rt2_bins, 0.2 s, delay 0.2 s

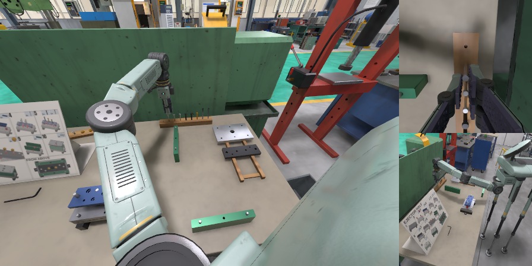R 835 -262 101, 0 0 -100, 88 -47 0, 8. Base. Camera 224 -48 504, 61 -42 -67, -57 -82 0

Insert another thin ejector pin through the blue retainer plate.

0 107 150 139 128 128 128 244 128 128 128
